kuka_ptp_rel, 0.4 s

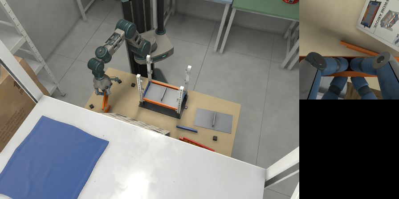R joints 35 21 18 89 1 73 11, 419 -430 248, 0 -1 -100, 38 -93 1, 14, tips 0 -16 157, 16 0 156, 0 17 156, -17 0 157. Torso joints 589. Base. Camera 1327 -415 1481, -51 16 -85, 36 93 -4

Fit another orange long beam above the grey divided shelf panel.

PTP_REL {A1 -5.57, A2 -6.26, A3 -4.55, A4 1.55, A5 -0.13, A6 2.95, A7 -11.66}
GRIP(0.0)
SET_middle({middle_x -1.0, middle_y 0.0, middle_z 0.0})
